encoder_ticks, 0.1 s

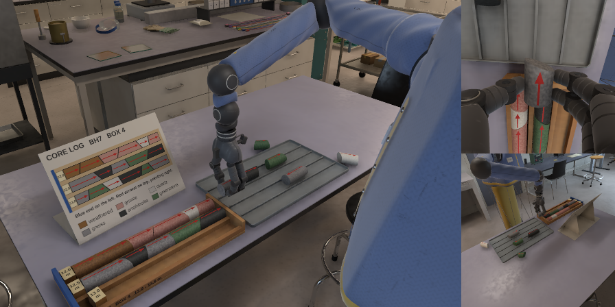R joints 94 47 -114 119 -71 -8 0, 627 -263 115, 0 -1 -100, -94 35 -1, 35, tips 0 -29 176, 15 29 178, -15 29 178. Torso joints 753. Base. Camera 101 650 857, 42 -75 -51, -87 -49 0
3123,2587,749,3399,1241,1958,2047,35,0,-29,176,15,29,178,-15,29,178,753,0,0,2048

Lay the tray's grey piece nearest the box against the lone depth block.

3117,2522,761,3384,1239,1966,2099,21,0,0,164,15,5,170,-15,6,170,752,0,0,2048
